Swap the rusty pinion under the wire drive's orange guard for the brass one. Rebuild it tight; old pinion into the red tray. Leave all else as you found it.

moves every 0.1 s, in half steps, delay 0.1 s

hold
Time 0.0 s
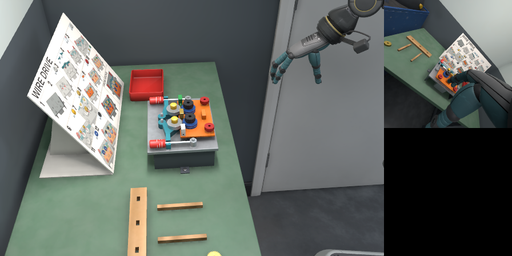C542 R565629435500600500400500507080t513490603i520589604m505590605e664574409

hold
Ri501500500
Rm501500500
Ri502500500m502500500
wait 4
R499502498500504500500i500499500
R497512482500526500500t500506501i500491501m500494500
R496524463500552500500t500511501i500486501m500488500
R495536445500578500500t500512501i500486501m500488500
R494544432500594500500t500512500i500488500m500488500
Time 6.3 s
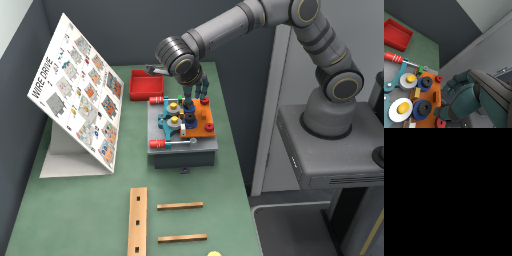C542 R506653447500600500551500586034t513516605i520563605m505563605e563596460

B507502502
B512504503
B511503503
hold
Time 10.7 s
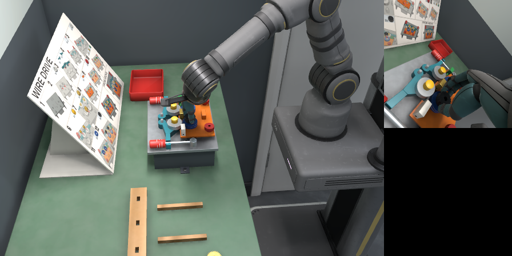C542 R502665445501600500488500599020t509524604i521555605m505557605e572589454

R501498502499404502500t504524491i497488496m500487495
R501500502498366499500t504523491i497489496m499488495
R501500502500350500500t505523492m499489495
R501500502500352500500t505522493i498490497m499490496
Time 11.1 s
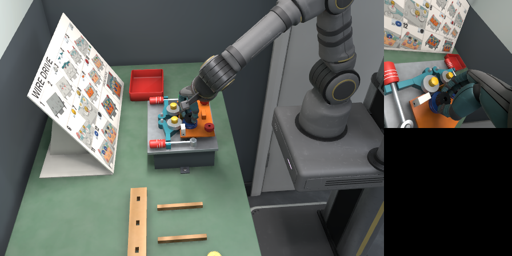C542 R502665445501600499435501576020t509523604i520555605m505556604e584584459

R501500502500360500500
R501500502499374502500t503521493m500491497
R499500502499390502500
R498500501499404502500m501492497
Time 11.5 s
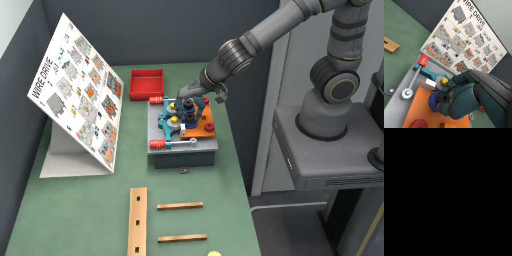C542 R503665445502600500401502516020t512523604i521557605m504557605e596583462

R498500501499412502500t501519494m501491497
R498500501499416502500
R498500501498414501500
R498500501498412501500
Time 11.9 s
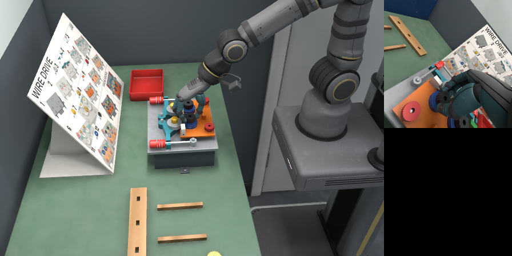C542 R503665445501600501404502470021t512523604i521557605m505557605e596583465

R498498501498408501500
R496498499498390501500
R496498499498370501500
R496498499496352501500
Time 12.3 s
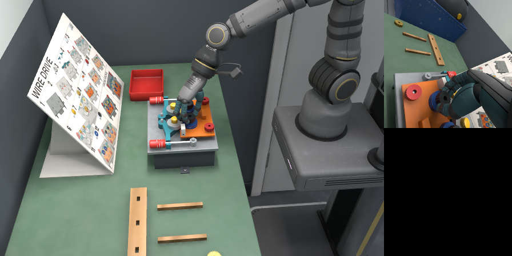C542 R503665445501600502434502425021t512523604i521556605m505557605e588583463

R496498499496340501500
R498498499494336498500
R498500499496334499500
R498500499497336497500e385568474
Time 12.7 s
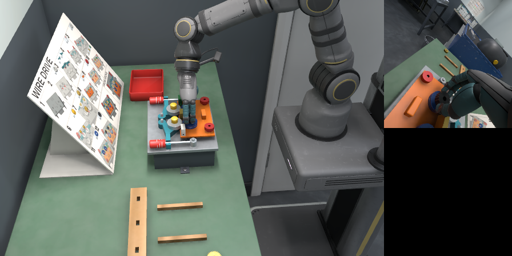C542 R503665445499600502513502401021t513522604i521556605m505556605e569590460

R500500500497336497500
R500500500499336496500
R500500500499340496500
R500498500501376496500
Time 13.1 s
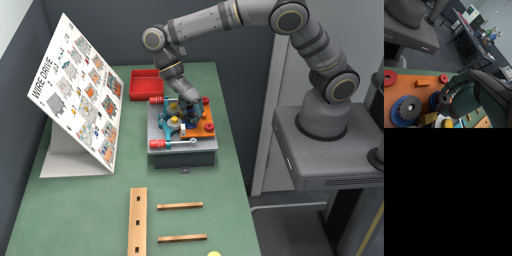C542 R503665445499600500584501446021t512522604i521556605m505556605e555599456

R498498499501422498500
hold
hold
R500500500
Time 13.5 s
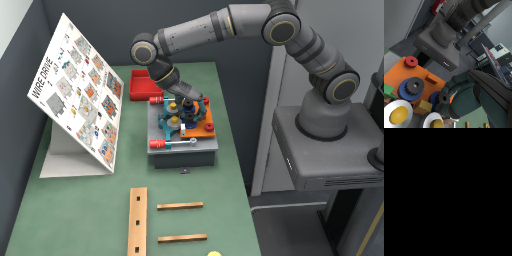C542 R502664445499600500597501476021t513522604i521556605m505556605e553602453

hold
Rt502518495i498490497m500493498
Rt501508498i499496499m500497499
R500498500498502499500t500499500i500501500m500501500
R500494500500536500500i500501500
R500488500500582500500t499498500i500502500m500502500
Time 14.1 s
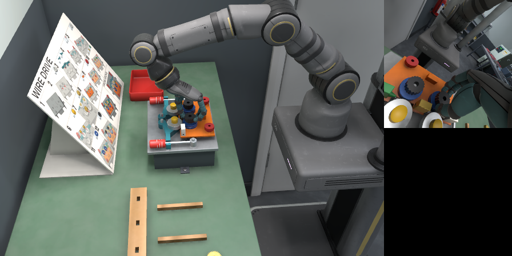C542 R503664445499600500597501474024t513520605i521558605m505557605e553602454

R499486502500622500500t499498500i500502500m500502500
R499488502498644499500t500496500i500504500m500505500
R499492502498652499500m500504500
R499496502498654499500i499503500
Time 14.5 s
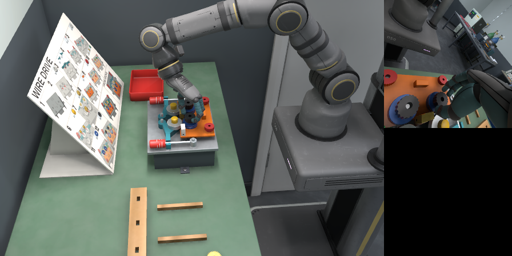C542 R502663445499600501559501419031t512517605i521561605m505561605e560595458

R499496502498656499500t500499500
R499498502498656499500
R501498502498656499500
R501498502498654499500
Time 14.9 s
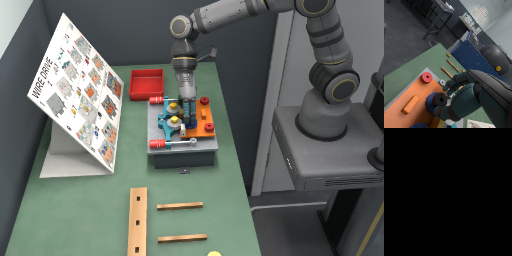C542 R502663445500600501480501402034t512516605i520563605m505562605e576587461

R501498502498646501500
R501500502499634502500
R501500502499622502500
R498498499499608502500
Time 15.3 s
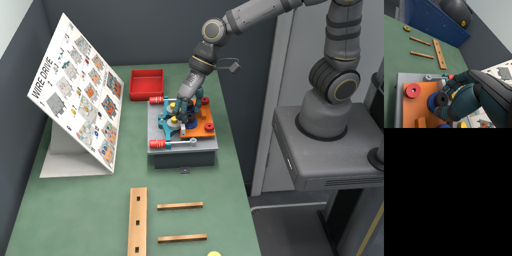C542 R503663445502600501418502442034t512516605i520563605m505562605e593583464

R496496499499598504500
R495494496499592504500
R497496497499592504500
R497496497501594502500
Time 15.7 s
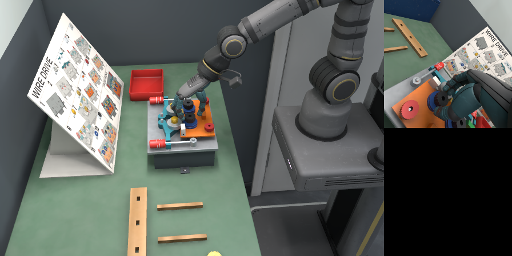C542 R503663445502600500401502490034t512516605i520563605m505562605e598583464

R496498501501598502500
R493496502501608504500
R493496504503626505500
R493496502503640505500
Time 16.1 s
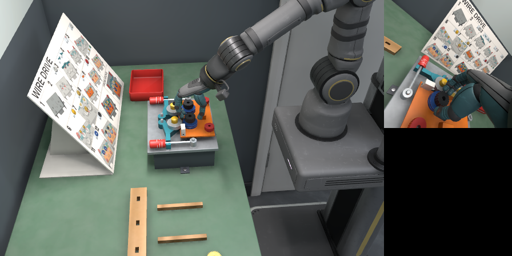C542 R503663445502600499410502543034t512516605i520563605m506563605e594583461

R495496503503650505500
R498496501503654503500
R499498502504656501500
R502500501502658499500
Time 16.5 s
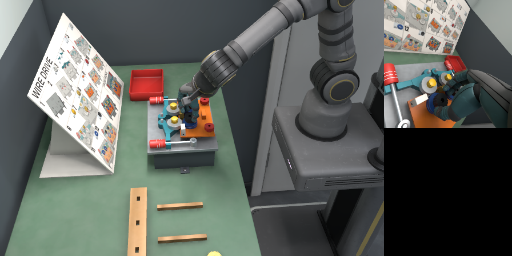C542 R502662445500600499469501595034t512516605i520563605m506563605e577587457

R502502501502656499500
R502502501501656498500
R502502501501656498500
R500504500501630498500
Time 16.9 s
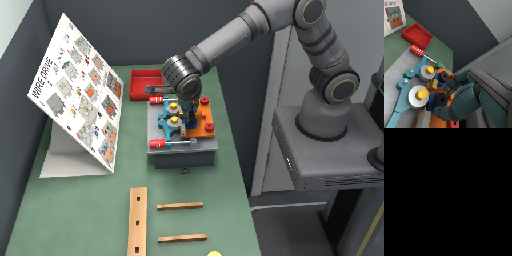C542 R503663445499600499550501587034t512516605i520563605m506563605e561596454

R500512500501586498500
R499514502
hold
R499506502
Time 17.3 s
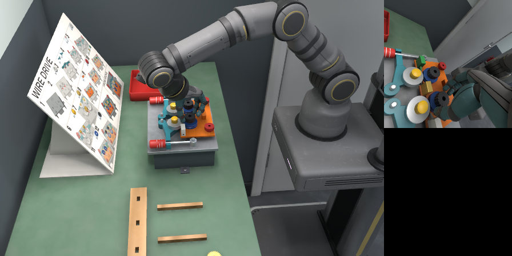C542 R503664445500600500578500563034t512516605i520563605m506563605e555600453

hold
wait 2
Rt500504500i500497500m500498500
Rt500506500i500495500m500496500
Rt500506500i500495500m500496500
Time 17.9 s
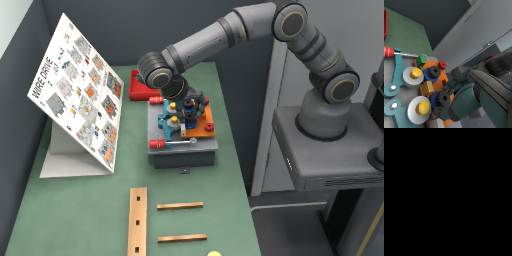C542 R502665445500600500578500563031t513518605i520561605m505562605e555600453

Rt500505500i500494500m500496500
Rt500500499i500494500m500496501
R499498502500492500500i500499500m500496501
R500500500500452500500t501509498i499496499m500498499
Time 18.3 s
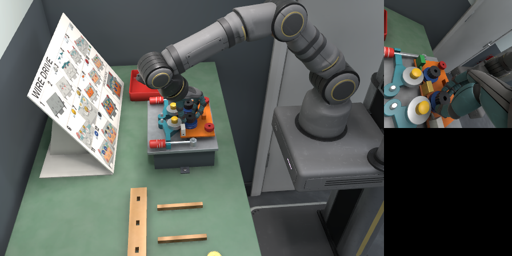C542 R503665445500600500578500563025t512520604i520557606m505557606e555600453

R500500500500404500500t502518496i499493498m500495497
R500500500500366500500t502523493i499489496m499492496
R499498502500346500500i499488496
R499498502502338501500i498487496m500491497
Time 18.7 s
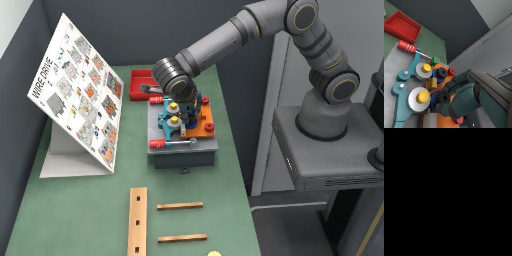C542 R503665445500600499531501595021t513523604i520557605m505557605e564594453

R499496502502334501500i498488497
R499498502502334501500
R499498502502336501500
R500498500502338501500
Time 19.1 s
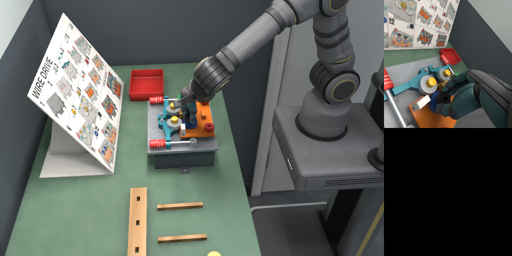C542 R503665445500600499446501584021t513522604i520556605m505556605e582585458

R500498500500342500500
R500498500500362500500
R500498500499384502500
R498500499499402504500
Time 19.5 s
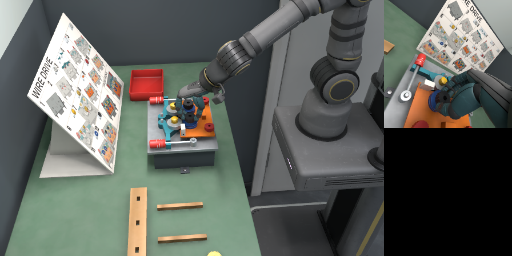C542 R503665445502600500403502522021t514523604i521557606m505557605e596583462

R498498501499412504500
R498498501499416502500
R498498501499418502500
R498498501498418499500
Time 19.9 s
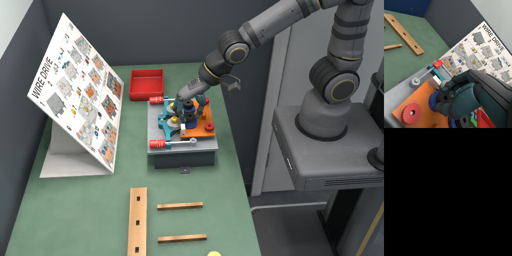C542 R503665445501600501403501476021t513523604i521557606m505557605e597583464

R498498499498416499500
R496498499496396499500
R496498499496370501500
R496498499496350501500
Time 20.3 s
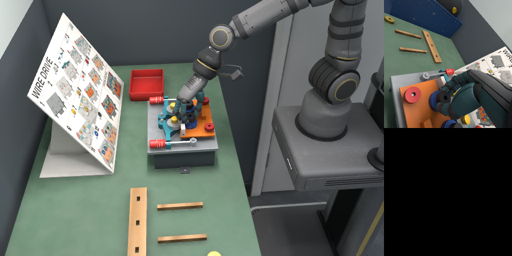C542 R503665445501600502427503431021t513524604i521557606m505557605e590583464

R497498497494340500500
R497498497494336500500
R499498498496334499500
R499498498497332497500
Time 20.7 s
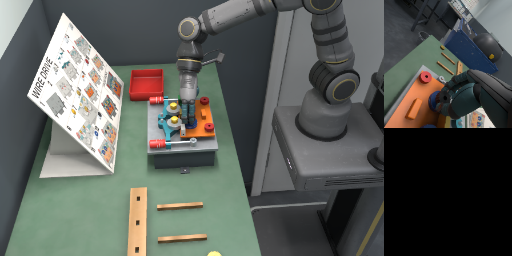C542 R503665445499600502504502400021t514523604i520557606m505557605e571589460

R501498498497338497500
R500498500497378495500
hold
R500498500499466498500t500520494
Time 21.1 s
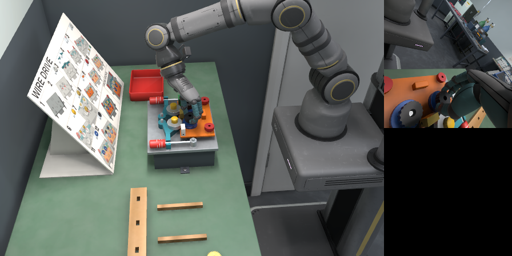C542 R502665445499600500568501427021t514523604i520557606m505557605e558597458

hold
hold
hold
Rt500517495i498490497m500493497
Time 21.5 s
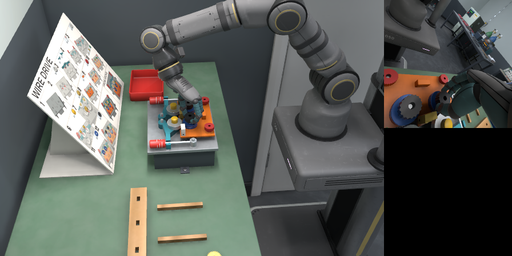C542 R502665445500600500572500431021t513523604i520556606m505556605e557598458

R501498498500508500500t500506498i499496499m500497499
R501492498500550500500t500499500i500501500m500501500
R501486498500596500500t500499500
R500484500500634500500t500499500i500502500m500502500
R501488502498654499500t500499500i500503500m500503500
